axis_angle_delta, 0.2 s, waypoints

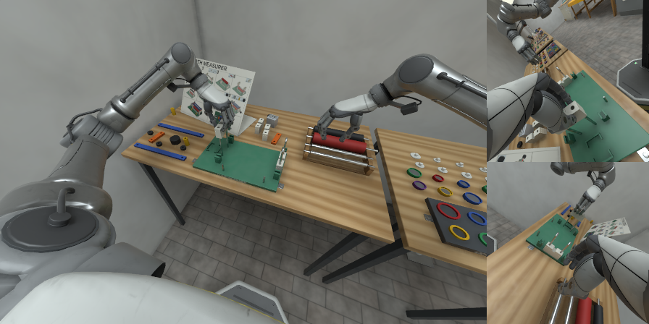R 656 -98 183, 0 0 -100, 0 100 0, 40, tips 14 23 135, 25 79 136, 6 79 135, -11 79 131. L 600 303 165, 1 -2 -100, 5 100 -2, 18, tips 16 -35 134, 24 -69 135, 6 -69 135, -11 -68 131. Base. Camera 130 29 541, 64 24 -73, 35 -94 0

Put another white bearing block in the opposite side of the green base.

right position: 0.1 0.1 0.0; gripper: 3.9; thumb: 0.0 0.0 0.0; index: 0.0 0.0 -0.1
left position: 0.1 0.0 -3.1; rotation: 0.33 0.65 0.69 0.2; gripper: 0.4; thumb: 0.1 -3.3 -1.5; index: -0.2 1.9 -0.7; middle: -0.1 1.1 -0.4; ring: 0.0 0.4 -0.1
base: 0.0 0.0 0.0
